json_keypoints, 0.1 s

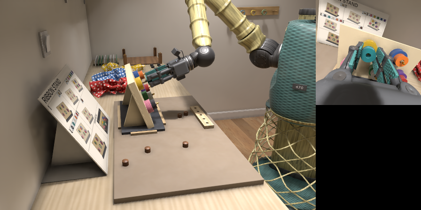R 752 -430 984, 72 -60 -34, -64 -77 0, 37. Base. Camera 1474 235 1262, -70 -61 -37, -65 76 -2
{"arm": {"points": [665.4, -357.9, 1024.2, 770.4, -408.1, 983.5, 733.9, -452.2, 983.8]}, "base": [0.0, 0.0, 0.000]}

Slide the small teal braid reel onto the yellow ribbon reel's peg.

{"arm": {"points": [675.2, -366.9, 1018.7, 768.4, -431.4, 978.1, 755.7, -446.8, 978.2]}, "base": [0.0, 0.1, 0.000]}
